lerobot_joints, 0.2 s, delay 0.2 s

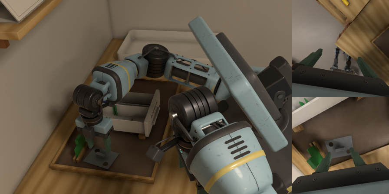R joints 144 41 -100 82 -77 94 -10, 597 -267 67, -2 0 -100, -78 62 1, 58. L joints 164 31 -81 97 128 -111 77, 412 131 282, 0 0 -100, 0 -100 0, 110. Torso joints 257. Base. Camera 586 615 903, -14 -79 -60, -97 23 -7
{"right_j1.pos": 143.6, "right_j2.pos": 40.6, "right_j3.pos": -99.7, "right_j4.pos": 82.3, "right_j5.pos": -76.6, "right_j6.pos": 94.3, "right_j7.pos": -10.5, "right_grip.pos": 53, "left_j1.pos": 163.9, "left_j2.pos": 31.0, "left_j3.pos": -81.1, "left_j4.pos": 97.3, "left_j5.pos": 128.2, "left_j6.pos": -111.3, "left_j7.pos": 76.6, "left_grip.pos": 100, "t1.pos": 256.9, "forward.pos": 0.0, "left.pos": 0.0, "turn_left.pos": 0.0}

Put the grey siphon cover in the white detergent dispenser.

{"right_j1.pos": 143.1, "right_j2.pos": 40.8, "right_j3.pos": -99.8, "right_j4.pos": 82.9, "right_j5.pos": -77.1, "right_j6.pos": 93.5, "right_j7.pos": -9.8, "right_grip.pos": 53, "left_j1.pos": 163.9, "left_j2.pos": 31.0, "left_j3.pos": -81.1, "left_j4.pos": 97.3, "left_j5.pos": 128.2, "left_j6.pos": -111.3, "left_j7.pos": 76.6, "left_grip.pos": 100, "t1.pos": 256.9, "forward.pos": -0.1, "left.pos": 0.0, "turn_left.pos": 0.0}
